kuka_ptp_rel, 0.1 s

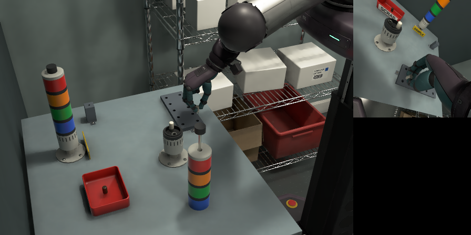R joints -12 104 -47 114 -20 -76 57, 372 -197 73, -1 0 -100, 99 -13 -1, 4, tips 14 37 124, 25 56 125, 6 54 125, -9 40 59, -21 39 53. Torso joints 946. Base. Camera 803 772 833, -28 -75 -60, -93 36 -2

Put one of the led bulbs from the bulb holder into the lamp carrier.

PTP_REL {A1 -2.99, A2 -2.66, A3 -0.44, A4 1.30, A5 -0.95, A6 2.17, A7 1.79}
GRIP(0.0)
SET_thumb({thumb_x 0.5, thumb_y 1.0, thumb_z -0.6})
SET_ring({ring_x 0.9, ring_y 1.0, ring_z -0.6})
